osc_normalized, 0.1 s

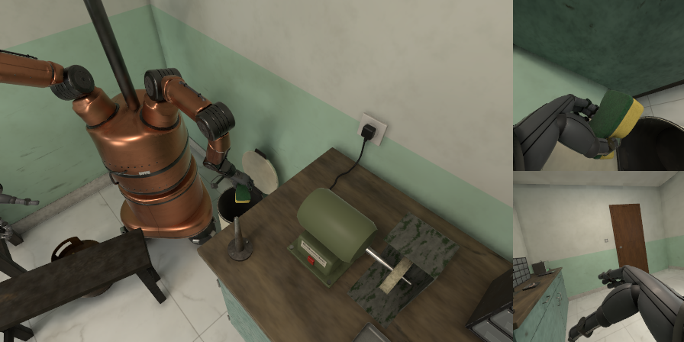R 603 -35 1004, 8 92 -38, 96 3 28, 81, tips 13 -10 103, 18 89 104, 3 90 105, -11 90 102. L 162 452 563, -14 2 -99, -11 -99 0, 40, tips 13 -13 104, 18 -66 105, 3 -65 105, -11 -62 103. Camera 978 575 1626, -66 -5 -75, -5 100 -2

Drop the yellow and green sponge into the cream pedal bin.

[0.000, 0.000, 0.000, 0.000, 0.000, 0.000, -1.00, 0.000, 0.000, 0.000, 0.000, 0.000, 0.000, 0.000, 0.000, 0.000, 0.000, 0.000, 0.000, -0.055, -0.031, -0.120, 0.037, 0.001, 0.112, 0.36, 0.000, 0.000, 0.000, 0.000, 0.000, 0.000, 0.000, 0.000, 0.000, 0.000, 0.000, 0.000]
